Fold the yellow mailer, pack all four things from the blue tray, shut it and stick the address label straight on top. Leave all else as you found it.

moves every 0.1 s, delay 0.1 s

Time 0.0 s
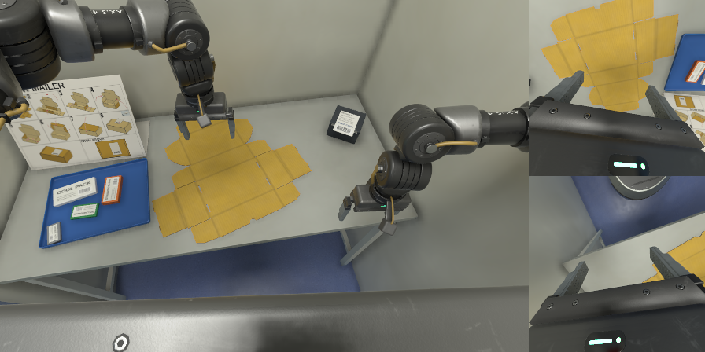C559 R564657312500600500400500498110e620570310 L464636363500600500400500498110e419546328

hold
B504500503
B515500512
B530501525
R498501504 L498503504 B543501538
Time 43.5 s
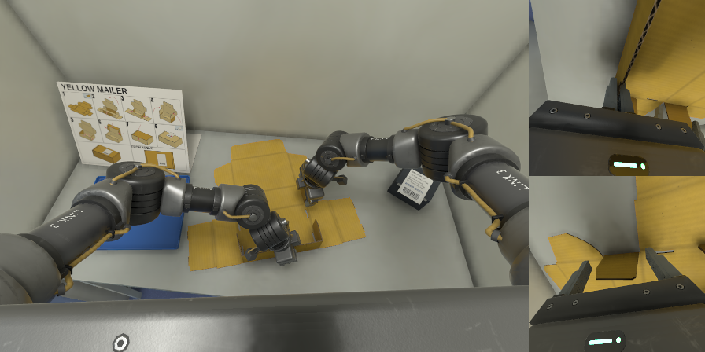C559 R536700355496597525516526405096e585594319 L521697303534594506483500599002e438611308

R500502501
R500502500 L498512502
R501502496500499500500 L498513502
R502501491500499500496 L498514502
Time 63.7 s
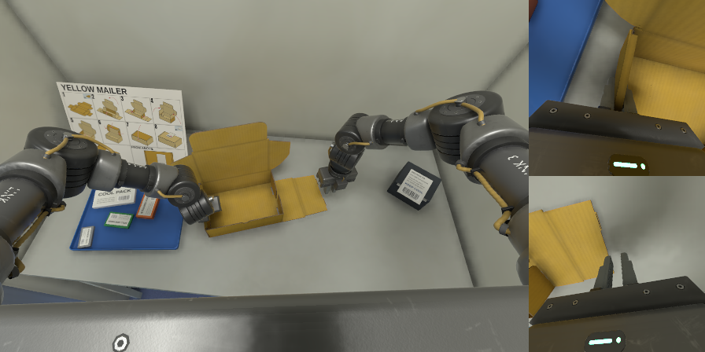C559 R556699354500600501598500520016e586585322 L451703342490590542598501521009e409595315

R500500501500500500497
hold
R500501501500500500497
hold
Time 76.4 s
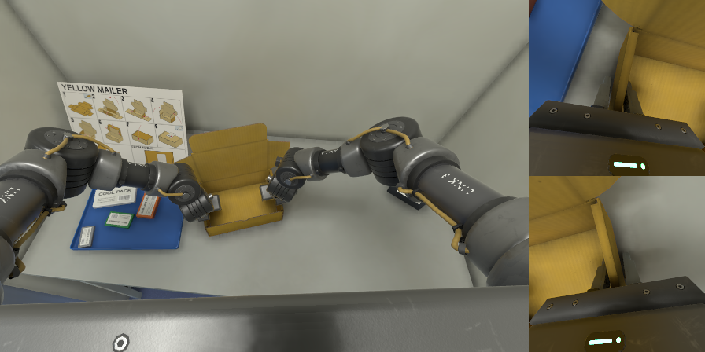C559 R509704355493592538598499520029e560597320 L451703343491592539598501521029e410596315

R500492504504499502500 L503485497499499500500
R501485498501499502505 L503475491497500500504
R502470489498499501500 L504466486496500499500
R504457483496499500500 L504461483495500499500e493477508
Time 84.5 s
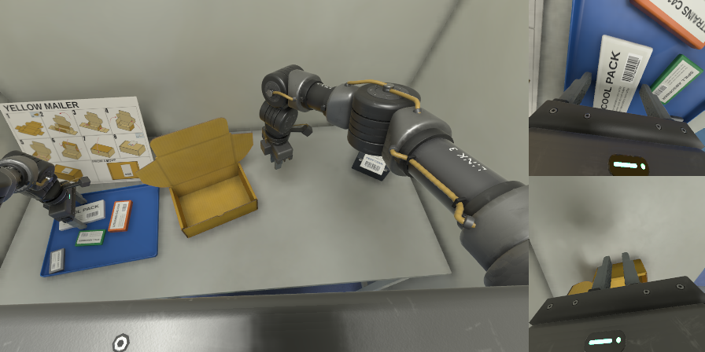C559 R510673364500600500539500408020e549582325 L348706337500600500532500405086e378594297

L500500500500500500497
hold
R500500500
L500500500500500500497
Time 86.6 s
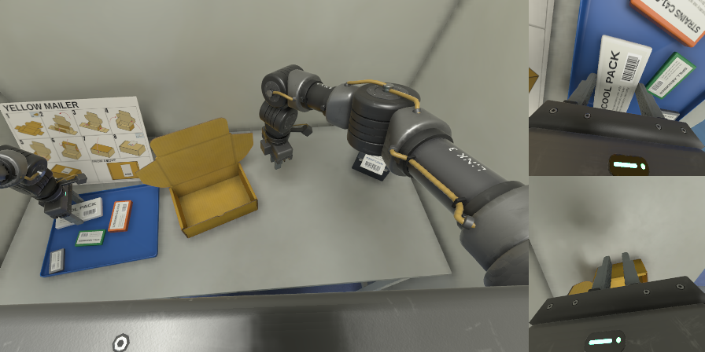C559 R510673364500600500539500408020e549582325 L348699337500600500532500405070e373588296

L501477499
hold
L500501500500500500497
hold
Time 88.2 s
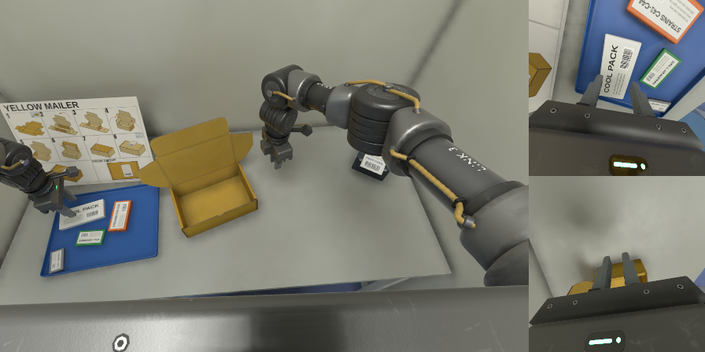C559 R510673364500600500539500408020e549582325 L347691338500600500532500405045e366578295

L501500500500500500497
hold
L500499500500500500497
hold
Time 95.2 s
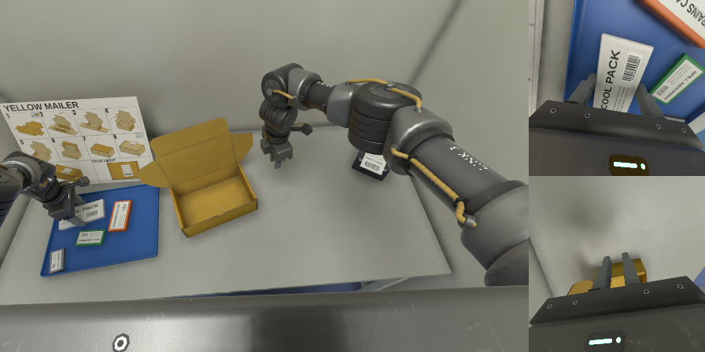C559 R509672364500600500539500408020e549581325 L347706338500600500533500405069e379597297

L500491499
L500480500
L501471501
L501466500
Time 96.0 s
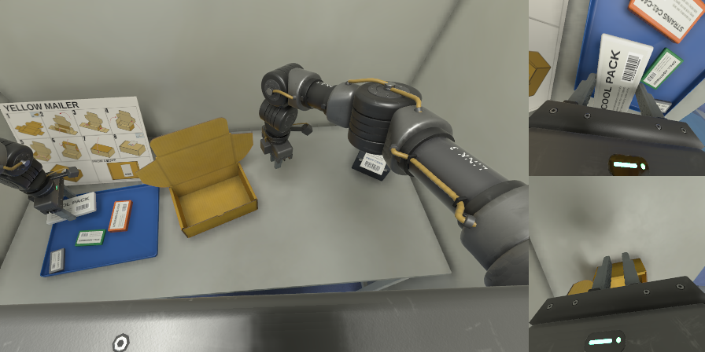C559 R509672364500600500539500408020e549581325 L347692338500600500533500405069e366579295

hold
hold
hold
hold
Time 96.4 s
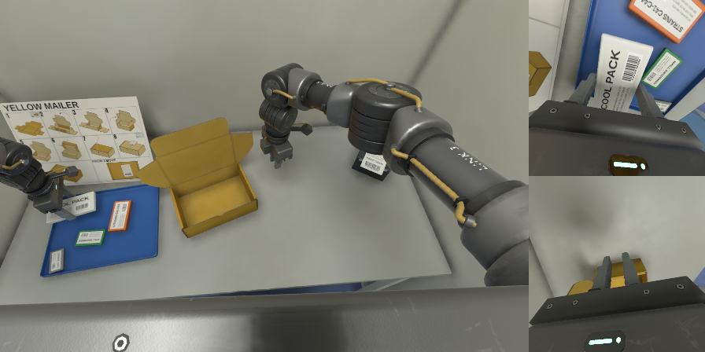C559 R510672364500600500539500408020e550581325 L347692338500600500533500405069e367579295

R501501499
hold
hold
hold
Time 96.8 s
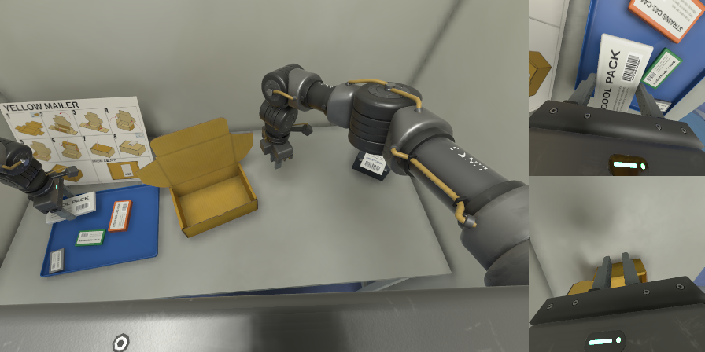C559 R510672364500600500539500408020e550582325 L347692338500600500533500405069e366579295

L502481499
L507466497500497500500
L524466493500483500500
L544481485500468500500
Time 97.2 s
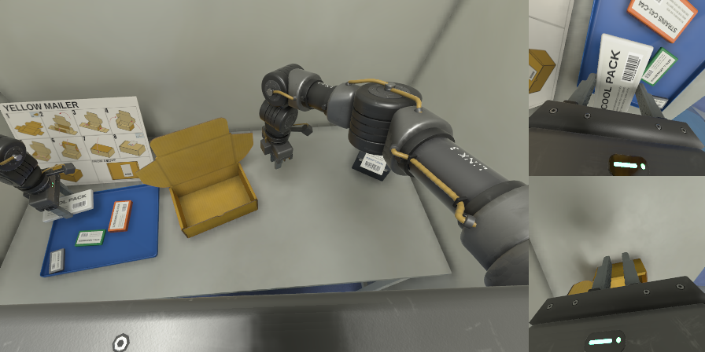C559 R510672364500600500539500408020e550581325 L348685337500600500534500406069e363573292

L558491482500459500500
L561496481500457500500
L562499481500457499500
L562500480500456499500
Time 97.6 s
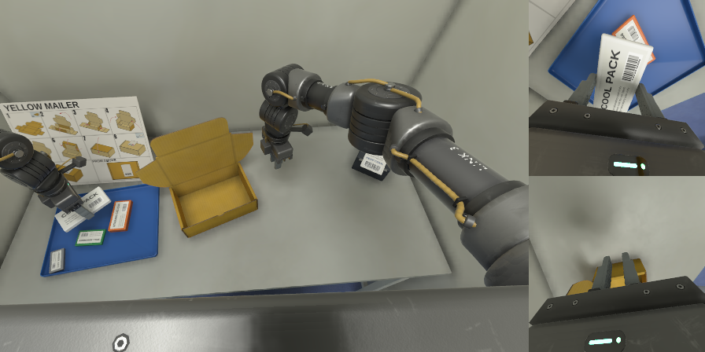C559 R510672364500600500539500408020e550582325 L368680331499600500576501434069e357570287

L563499479500456499500
L563499480500456500500
L562499480500456500500e514514514
L562499481500455500500e519515519
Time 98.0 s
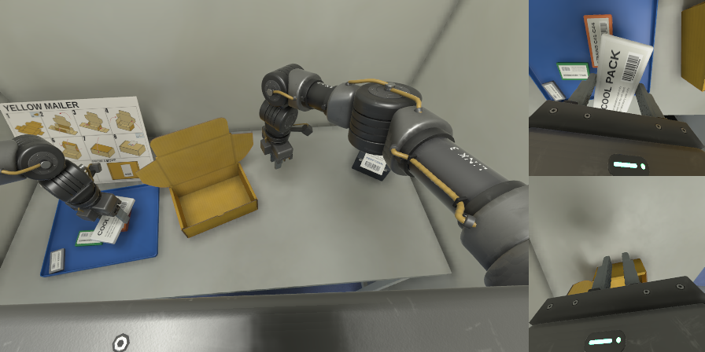C559 R510672364500600500539500408020e550582325 L393680322500600500599501489069e358575287

L561499488499455499500e525517523
L562499498500454499500e533520528
L560499513500453500500e541519533
L556500526500454500500e547516535
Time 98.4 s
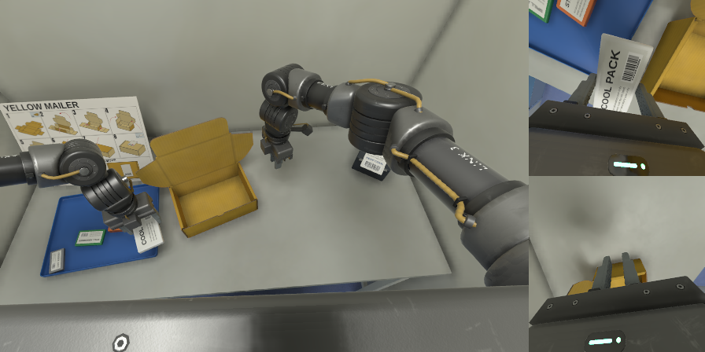C559 R510672364500600500539500408020e550581325 L417680317500600500587500550069e368581295

L553499537500455500500
L552499539500456500500
L552498539500456500500e554503531
L551499538500456500500e556500529
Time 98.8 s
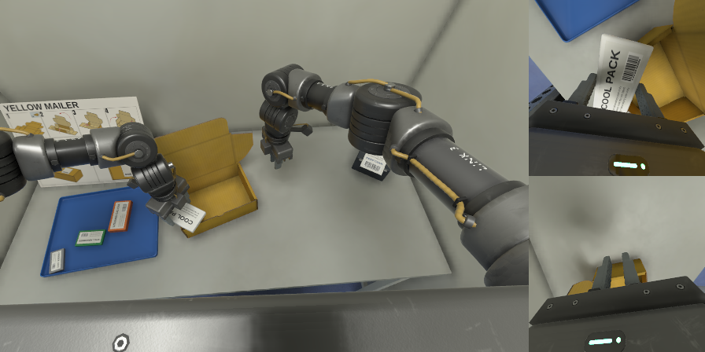C559 R510672364500600500539500408020e550582325 L440681329500600500540500592069e388588308

R500500499 L550500540501455500500e557502523
L547505536501457500500e556509515
L538520529501467500500e552515507
L526539519500479500500e547522499
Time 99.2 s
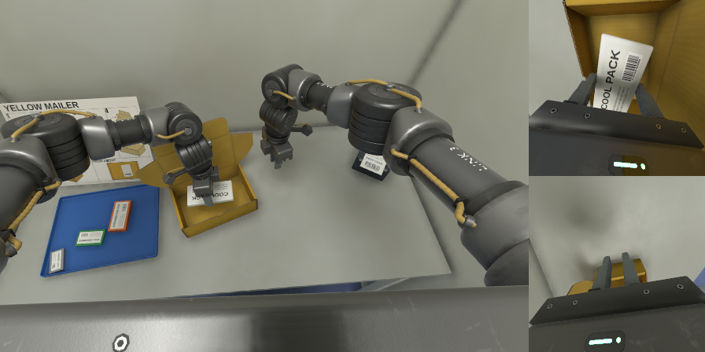C559 R510672364500600500539500408020e549582325 L458681343500600500486500599069e411589318

L512554510500490500500e539530490
L503556504e532530485
L498540499501500500500e520521488
L498518499e508509494
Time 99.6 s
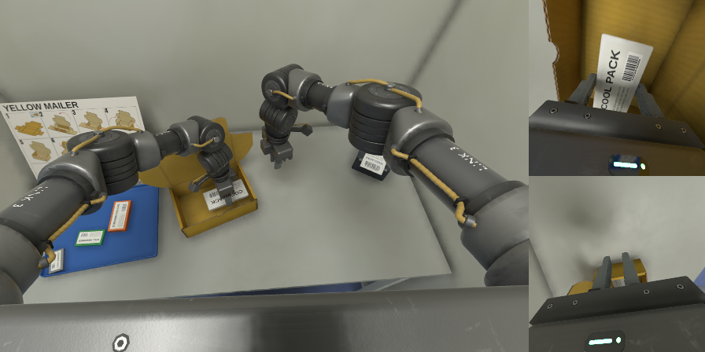C559 R509672364500600500539500408020e550582325 L467700350500600499460501592069e429600315

L498505499e501503498
L499503500500500500510e500502498
L499502500e500501499
Le499500500
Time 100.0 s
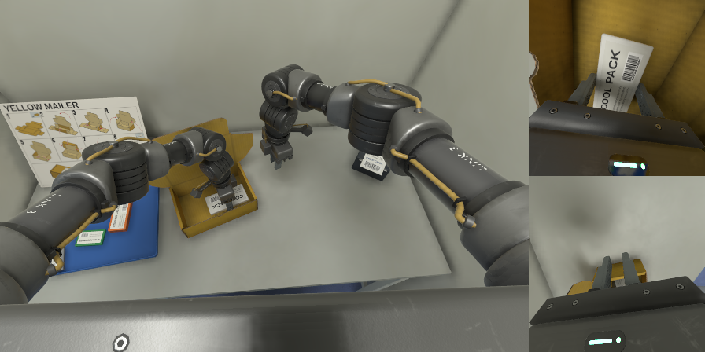C559 R509672364500600500539500408020e549582325 L467706350500600500460500592069e432602313

hold
hold
hold
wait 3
R499500501
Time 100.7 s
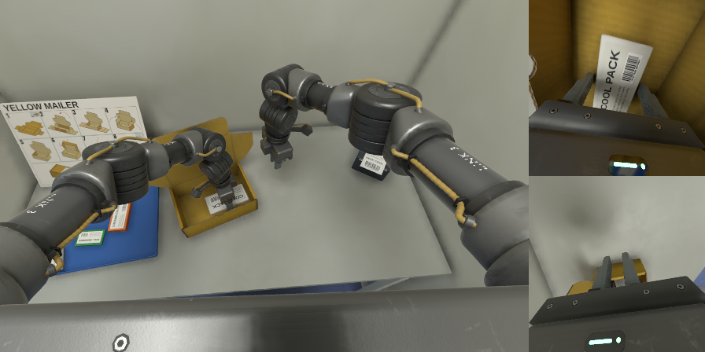C559 R510672364500600500539500408020e550582325 L467706350500600500460500592079e432602313

hold
hold
hold
L500481500
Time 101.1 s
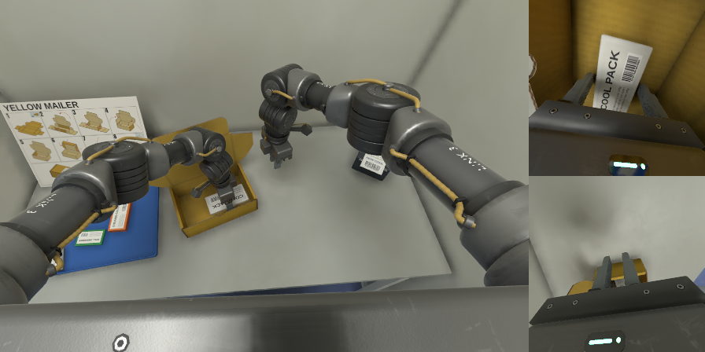C559 R509672364500600500539500408020e549581325 L467706350500600499460501592079e432602313

L500462499
L496446499
L490444493500498500500e463474509
L474455485500490500500e453474504
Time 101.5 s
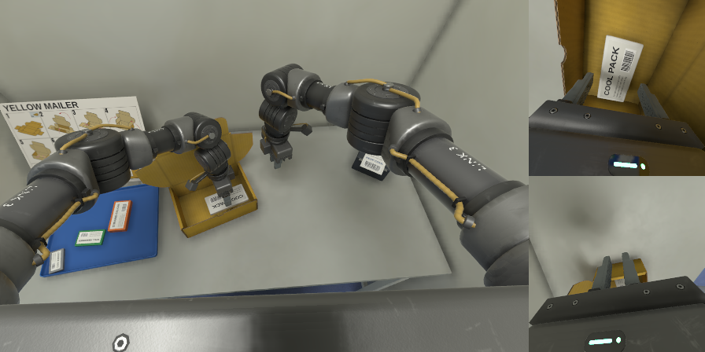C559 R509672364500600500539500408020e549581325 L466691349500600500460500592079e424597316

L458472474500480500500e443476497
L448489467499475500500e439486486
L444496465499474500500e440495477
L443500467499475500500e442500470
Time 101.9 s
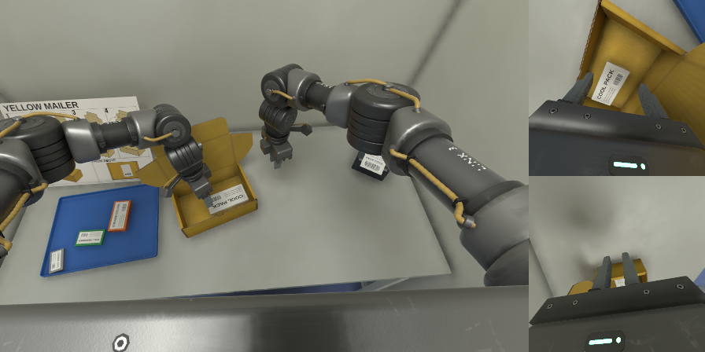C559 R509672364500600500539500408020e549582325 L449681340500600500437500578079e402588315

L442500471499475500500e444499467
L440500481500475500500e449495467
L438500491500475500500
L437499501500475500500
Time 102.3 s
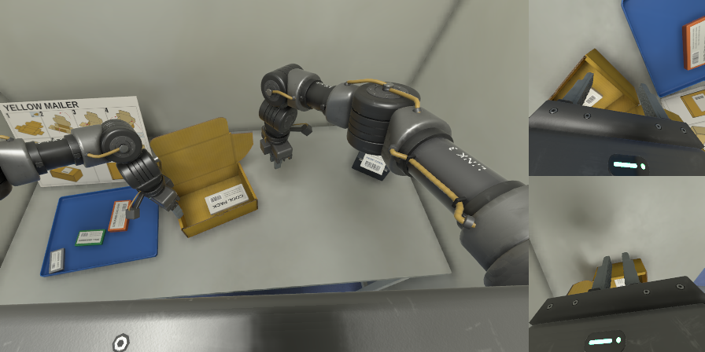C559 R509672364500600500539500408020e549581325 L426680330500600501414500551079e380588303

L435500505499475500500
L436500507500476500500
L436501507500476500500
L438503508500476500500
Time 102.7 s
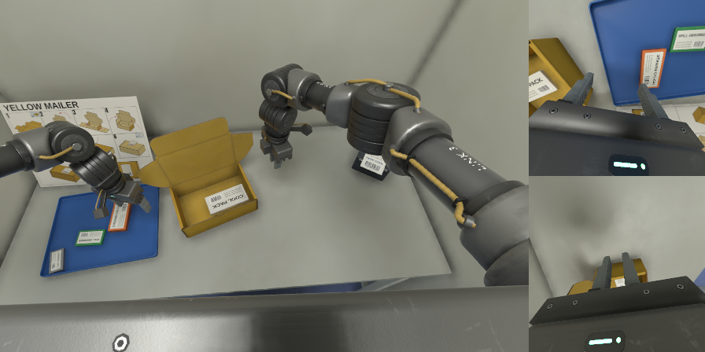C559 R509672364500600500539500408020e549581325 L400680333500600500402500519079e366584292

L442509507500477500500
L461523505500485501500
L482533502
R501500500 L497526500
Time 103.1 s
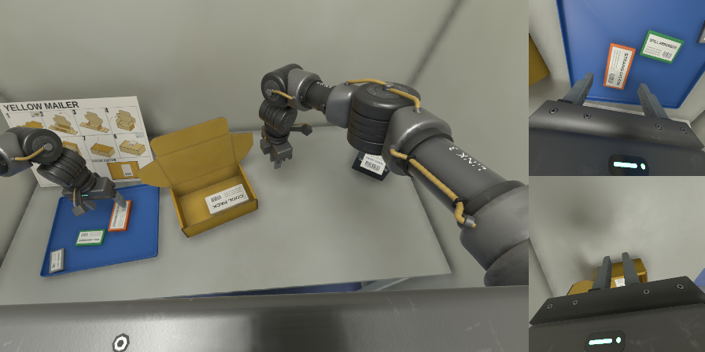C559 R509672364500600500539500408020e549581325 L380687335500600499400500493079e362584287

L501511500501500500500
hold
hold
hold
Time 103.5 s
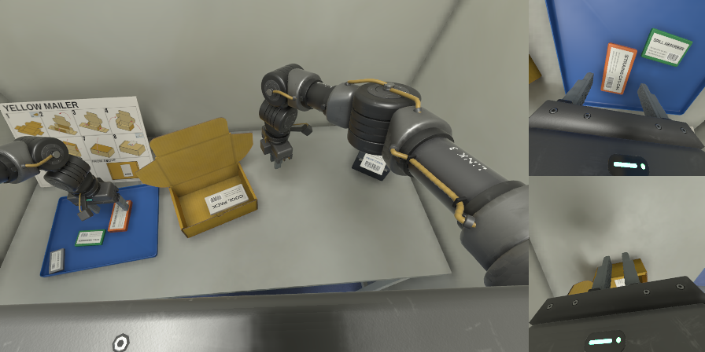C559 R509672364500600500539500408020e549581325 L379691335500600500400500492079e364588287

hold
hold
hold
hold
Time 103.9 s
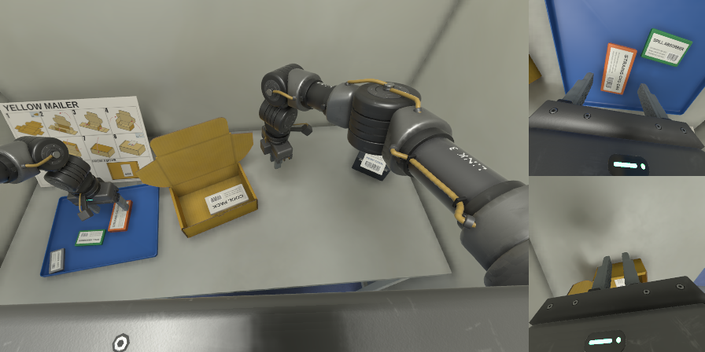C559 R509672364500600500539500408020e549581325 L380691335500600500400500493079e364587287

hold
hold
L501516500500500500497
L502531499
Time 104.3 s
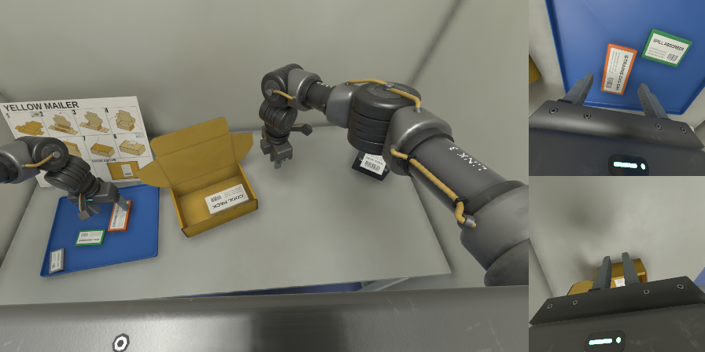C559 R509672364500600500539500408020e549581325 L380692335500600500400500493079e364588287

L502536499
L500529500500500501497
L500518500
L500509499
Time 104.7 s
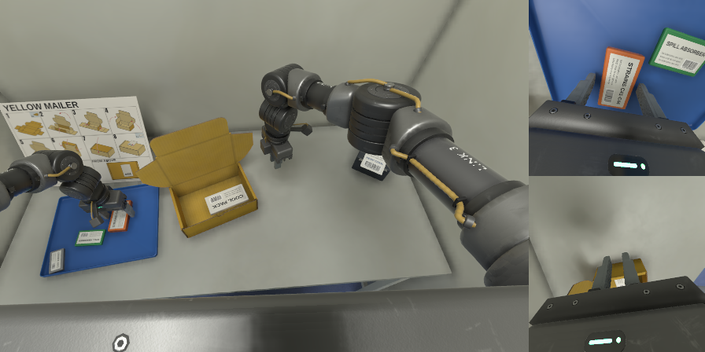C559 R509672364500600500539500408020e549581325 L380705335500600499400500493073e370595289

L500502500501500500500
hold
hold
L500500500500500500497
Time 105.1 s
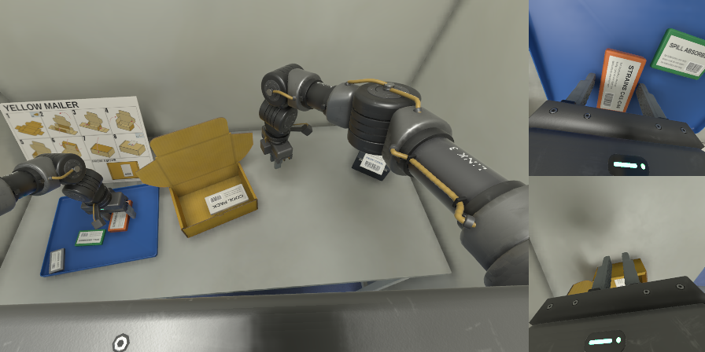C559 R509672364500600500539500408020e549581325 L380706335500600500400500493073e371596289

hold
hold
L500499500500500500497
hold
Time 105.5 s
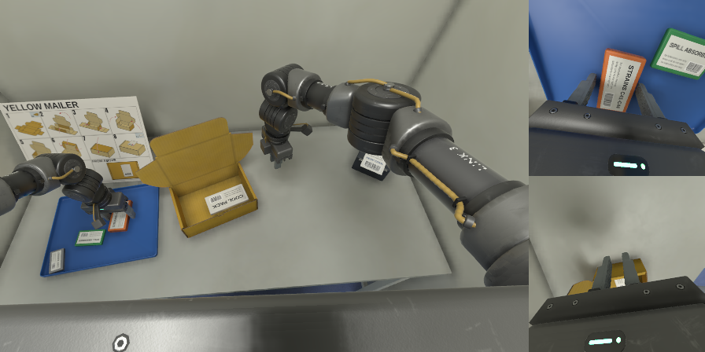C559 R509672364500600500539500408020e549581325 L380706335500600500400500493067e371596289

L500499500500500500497
hold
L500500500500500500497
hold
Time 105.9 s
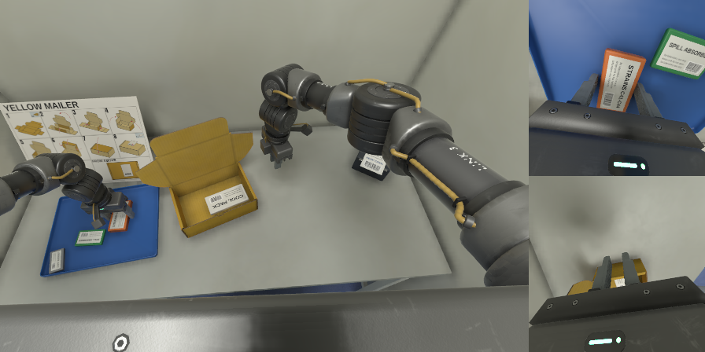C559 R509672364500600500539500408020e549581325 L380706335500600500400500493061e371596289

L501500500500500500497
hold
L501500500500500500497
L500500500
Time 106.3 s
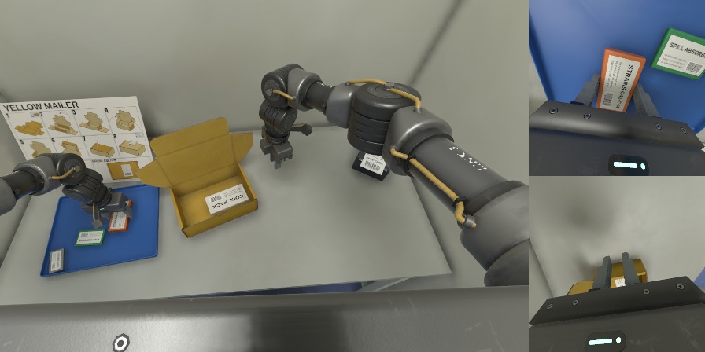C559 R509672364500600500539500408020e549581325 L380706335500600500400500493057e371596289

L500500500500500500497
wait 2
L500497500
L500486500
L500472500
